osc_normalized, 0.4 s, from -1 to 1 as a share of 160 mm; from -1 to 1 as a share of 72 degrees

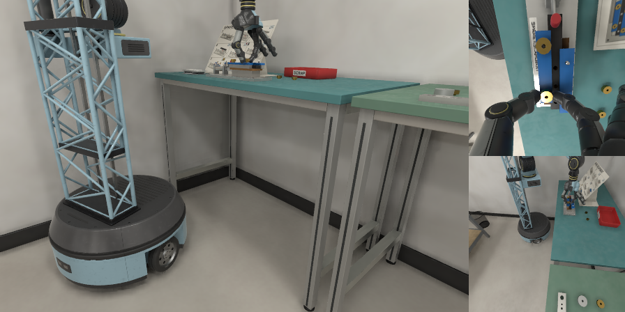R 352 -494 943, 1 -1 -100, 90 -43 1, 18, tips 0 -23 176, 30 126 155, 0 19 179, -30 126 155. Base. Camera -734 -1065 951, 81 47 -35, 50 -86 1

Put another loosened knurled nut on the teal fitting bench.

[-0.002, -0.002, -0.001, -0.005, 0.001, 0.505, 0.95, 0.000, 0.000, 0.000, 0.000, 0.000, 0.000, 0.000, 0.000, 0.000, 0.000, 0.000, 0.000, 0.000, 0.000, 0.000]
